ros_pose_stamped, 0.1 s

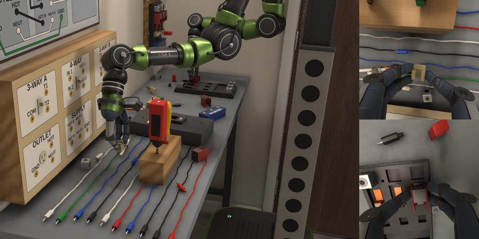R 389 -242 901, -1 -5 -100, 0 -100 5, 27, tips 0 -22 145, 12 22 147, -12 22 146. L 409 610 940, -10 -9 -99, 2 100 -10, 17, tips 0 16 145, 12 -18 146, -12 -17 147. Base. Camera -35 1703 1492, 22 -90 -38, -97 -25 4
right_pose: {position: {x: 0.3894, y: -0.2420, z: 0.9007}, orientation: {x: 1.000, y: -0.002, z: -0.005, w: 0.024}}
right_gripper: {position: 0.0270}
right_thumb: {thumb_x: 0.0000, thumb_y: -0.0223, thumb_z: 0.1452}
right_index: {index_x: 0.0115, index_y: 0.0217, index_z: 0.1467}
right_middle: {middle_x: -0.0115, middle_y: 0.0219, middle_z: 0.1464}
left_pose: {position: {x: 0.4088, y: 0.6097, z: 0.9403}, orientation: {x: -0.014, y: -0.998, z: 0.047, w: 0.048}}
left_gripper: {position: 0.0170}
left_thumb: {thumb_x: 0.0000, thumb_y: 0.0164, thumb_z: 0.1451}
left_index: {index_x: 0.0115, index_y: -0.0182, index_z: 0.1461}
left_middle: {middle_x: -0.0115, middle_y: -0.0171, middle_z: 0.1466}
base: {forward: 0.0000, left: 0.0000, turn_left: 0.000}

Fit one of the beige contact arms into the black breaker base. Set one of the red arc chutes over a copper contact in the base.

right_pose: {position: {x: 0.3894, y: -0.2419, z: 0.9122}, orientation: {x: 1.000, y: -0.002, z: -0.005, w: 0.023}}
right_gripper: {position: 0.0317}
right_thumb: {thumb_x: 0.0000, thumb_y: -0.0239, thumb_z: 0.1452}
right_index: {index_x: 0.0115, index_y: 0.0247, index_z: 0.1467}
right_middle: {middle_x: -0.0115, middle_y: 0.0235, middle_z: 0.1464}
left_pose: {position: {x: 0.4107, y: 0.5283, z: 0.9502}, orientation: {x: 0.068, y: -0.994, z: 0.068, w: 0.049}}
left_gripper: {position: 0.0025}
left_thumb: {thumb_x: 0.0000, thumb_y: 0.0094, thumb_z: 0.1431}
left_index: {index_x: 0.0115, index_y: -0.0116, index_z: 0.1441}
left_middle: {middle_x: -0.0115, middle_y: -0.0096, middle_z: 0.1443}
base: {forward: -0.0001, left: -0.0001, turn_left: 0.000}
